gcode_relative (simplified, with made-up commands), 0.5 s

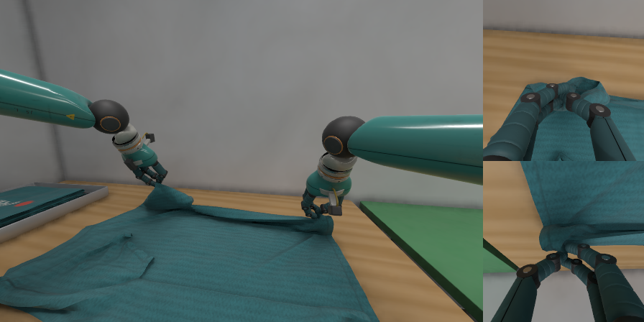R 656 3 71, 50 9 -86, -21 98 -1, 0, tips 0 -2 145, 12 11 147, -12 1 146. L 576 475 120, 57 13 -81, 22 -98 -1, 0, tips 0 1 144, 12 2 146, -12 -6 148. Base. Head 22 12. Camera 195 35 294, 91 37 -21, 38 -93 0

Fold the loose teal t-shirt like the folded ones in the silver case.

T1 G91 G1 X0.1 Y0.1 Z-0.2 A-0.5 B-0.2 C0.0 S0.0
T2 G91 G1 X-0.1 Y0.0 Z1.0
